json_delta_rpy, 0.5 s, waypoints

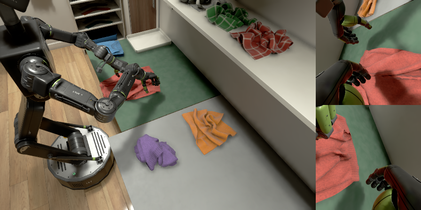R 576 -183 899, 14 -23 -96, 84 55 -1, 62, tips 15 8 125, 21 85 125, 4 85 125, -13 86 122, -27 88 110. L 462 -21 897, 16 22 -96, -77 64 2, 60, tips 15 -9 124, 21 -84 125, 4 -84 125, -12 -85 122, -28 -87 109. Base. Camera 224 -1034 1803, 28 59 -76, 91 -42 0

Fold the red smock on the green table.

{"right": {"position": {"x": 40.3, "y": 27.0, "z": -40.6}, "rotation": {"roll": 11.5, "pitch": 6.3, "yaw": -29.1}, "grip": 0.65, "thumb": {"thumb_x": 0.0, "thumb_y": -0.3, "thumb_z": 0.0}, "index": {"index_x": 0.0, "index_y": 0.2, "index_z": 0.0}, "middle": {"middle_x": 0.0, "middle_y": 0.2, "middle_z": 0.0}, "ring": {"ring_x": 0.0, "ring_y": -0.3, "ring_z": 0.0}, "little": {"little_x": 0.1, "little_y": 0.0, "little_z": 0.0}}, "left": {"position": {"x": -18.2, "y": -80.1, "z": -40.0}, "rotation": {"roll": -10.7, "pitch": 7.2, "yaw": 27.3}, "grip": 0.62, "thumb": {"thumb_x": 0.0, "thumb_y": -0.1, "thumb_z": 0.0}, "index": {"index_x": 0.0, "index_y": -0.3, "index_z": 0.0}, "middle": {"middle_x": 0.0, "middle_y": -0.1, "middle_z": 0.0}, "ring": {"ring_x": 0.0, "ring_y": -0.2, "ring_z": 0.0}, "little": {"little_x": 0.1, "little_y": 0.0, "little_z": 0.0}}, "base": {"forward": 0.1, "left": 0.0, "turn_left": 0.0}}
